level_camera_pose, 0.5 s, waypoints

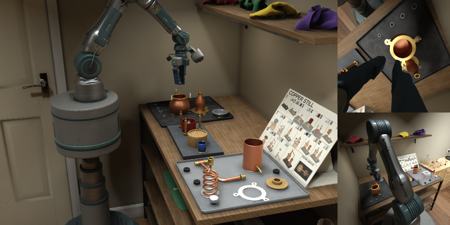R 60 626 2094, 1 100 -2, 60 1 80, 22. Base. Camera 825, -1 36 93, 100 2 0
R515656774501600498560501580022 B500500500

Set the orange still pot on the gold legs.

R514667788502600500549499587022
